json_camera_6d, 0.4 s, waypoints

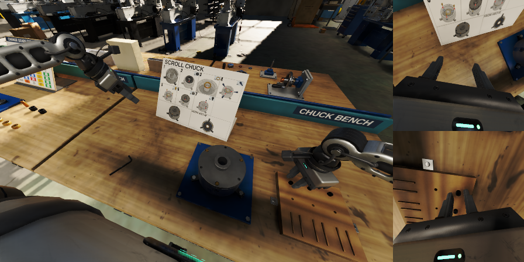R 337 172 455, 0 68 73, -4 -73 68, 25. L -256 -142 521, 42 38 83, 56 61 -56, 70. Base. Head 19 47. Camera 493, 0 -68 -73
{"right": {"position": [0.337, 0.172, 0.455], "rotation": [-0.999, 0.027, -0.027, -0.038, -0.729, 0.684], "gripper": 0.025}, "left": {"position": [-0.256, -0.142, 0.521], "rotation": [0.717, -0.695, -0.039, 0.559, 0.608, -0.563], "gripper": 0.070}, "base": [0.000, 0.000, 0.000], "head": [0.327, 0.820]}

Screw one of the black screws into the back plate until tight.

{"right": {"position": [0.337, 0.179, 0.461], "rotation": [-0.999, 0.026, -0.028, -0.038, -0.729, 0.683], "gripper": 0.025}, "left": {"position": [-0.256, -0.142, 0.521], "rotation": [0.717, -0.696, -0.039, 0.559, 0.608, -0.564], "gripper": 0.070}, "base": [0.000, 0.000, 0.000], "head": [0.326, 0.818]}
